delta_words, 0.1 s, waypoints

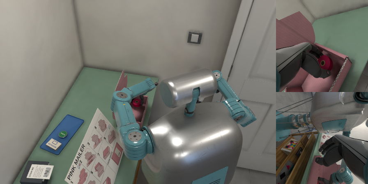R 324 1114 1091, -63 77 7, -32 -18 -93, 22, tips 15 28 124, 21 66 125, 4 65 125. L 8 1208 1197, 6 100 -5, 83 -7 -56, 51, tips 15 -11 124, 21 -78 125, 4 -78 125. Base. Camera 2085, 1 68 73, 100 -1 0

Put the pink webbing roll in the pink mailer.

R right 1 tipaway 0 open 1t500500500i500500500m500500500 L left 3 down 20 tipaway 1 tipleft 1 close 14t502484498i499511498m500506499 B500500500
